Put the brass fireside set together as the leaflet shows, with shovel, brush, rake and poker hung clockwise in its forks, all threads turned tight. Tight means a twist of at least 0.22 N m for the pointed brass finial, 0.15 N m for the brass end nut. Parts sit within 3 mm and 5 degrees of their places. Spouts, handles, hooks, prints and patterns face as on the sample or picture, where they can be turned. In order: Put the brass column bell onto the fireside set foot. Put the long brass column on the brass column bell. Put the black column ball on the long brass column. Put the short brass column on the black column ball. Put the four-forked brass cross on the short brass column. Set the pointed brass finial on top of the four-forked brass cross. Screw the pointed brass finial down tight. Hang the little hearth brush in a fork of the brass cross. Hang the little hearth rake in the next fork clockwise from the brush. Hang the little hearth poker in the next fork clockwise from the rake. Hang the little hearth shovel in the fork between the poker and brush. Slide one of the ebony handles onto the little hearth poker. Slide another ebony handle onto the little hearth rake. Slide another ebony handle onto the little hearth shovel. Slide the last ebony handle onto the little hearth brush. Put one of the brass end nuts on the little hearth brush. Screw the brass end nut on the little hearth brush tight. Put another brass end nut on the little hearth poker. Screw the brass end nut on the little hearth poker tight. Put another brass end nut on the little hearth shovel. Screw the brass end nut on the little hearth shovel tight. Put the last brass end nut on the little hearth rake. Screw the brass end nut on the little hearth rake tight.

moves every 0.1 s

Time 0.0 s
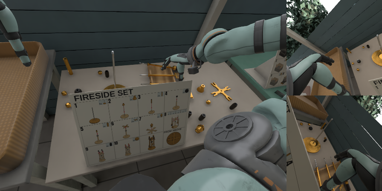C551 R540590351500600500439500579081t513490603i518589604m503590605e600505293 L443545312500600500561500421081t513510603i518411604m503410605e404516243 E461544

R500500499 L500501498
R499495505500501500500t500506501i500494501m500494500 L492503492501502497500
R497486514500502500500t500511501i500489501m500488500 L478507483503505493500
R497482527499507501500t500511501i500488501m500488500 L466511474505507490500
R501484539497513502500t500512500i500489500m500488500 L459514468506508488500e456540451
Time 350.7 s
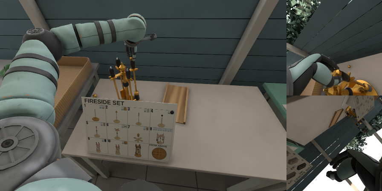C547 R650596262574502567433505574016t513525605i520554605m506553605e601583150 L484592399500600500545500411017t513476604i520447605m505446605e431544339 E532544

L499500499500506500500
L500500498500516500500m499509496
L499501498499529500500
L499501498499541500500
L499501499500548500500
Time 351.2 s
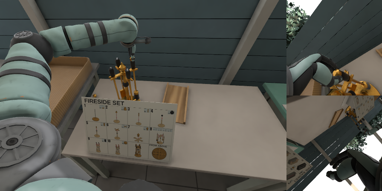C547 R650596261574502567433505574016t513525605i520554605m506553605e601583150 L484592399499600499506499400016t514476604i520447605m505447605e422545335 E532544

L499501499500551499500
L499501499500551499500
L499501499500550499500
L499501499500550499500
L499501500499550499500
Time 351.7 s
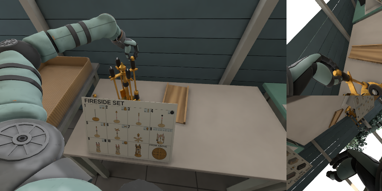C547 R650596262574501567433505574016t513525605i520554605m506553605e601583150 L484592399499600500422499437016t514476604i520447605m504447605e416549332 E532544

L499500500499550500500
L499500499500551500500
L500501499500546499500t500490497i499505498m500504498
L500501499500535499500t499500500i500501500m500501500
L500500499500522500500t500501500i500499500m500499500
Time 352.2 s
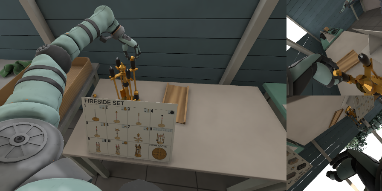C547 R650596261574502567433505574016t513525605i520554605m506553605e601583150 L484592399501600499401501511017t514476604i520447605m504447605e433555339 E532544

L499500499500510501500t500501500i500499500m500498500
L499501499500497501500t500501500i500498500m500498500
L499501499500484501500t499502500i500497500m500497500
L499501499500470501500t499507500i500492500m500493500
L499501499500458501500t499506500
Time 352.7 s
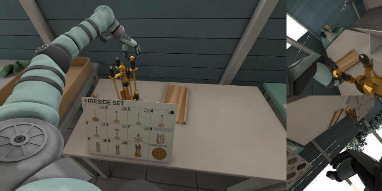C547 R650596261574502567433505574016t513525605i520554605m506553605e601583150 L484592399499600499400499508024t514479604i520443606m504443605e429555338 E532544

L499500499501451500500t499504500m501495500
L500500499501449499500t499501500
L500500499501449499500
L500500499501449500500
L500501499500448500500
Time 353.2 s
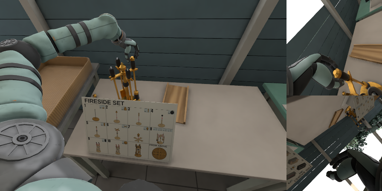C547 R650596262574501567433505574016t513525605i520554605m506553605e601583150 L484592399499600499434499425035t513484604i520437606m505437605e415547332 E532544

L500501500500448499500
L500500500501448500500t500494500i500506500m500504500
L500500500501448500500
L500500500501454501500i500506500m500504500
L500500500500465501500t500496500i500506500m500504500
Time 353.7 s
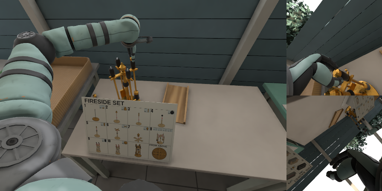C547 R650596262574502567433505574016t513525605i520554605m506553605e601583150 L484592399500600500531500405025t513479604i520443606m505441605e427545337 E532544

L499500500500477501500t500496500i500506500m500504500
L499501499500490501500t500498500i500506500m500504500
Lt500501500i500501500m500504501
Li500500499m500505500
Lt500498500i500504499m500500499
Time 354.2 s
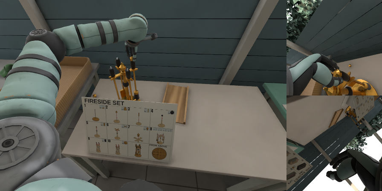C547 R650596262574502567433505574016t513525605i520554605m506553605e601583150 L484592399500600500549500413021t512479605i520446606m505446606e432545339 E532544

Lt501489497i499508498m500502498
Lt502483496i499510498m500505498
Lt502484495i498509497m500506498
L499501499i498510497
Lt502485496
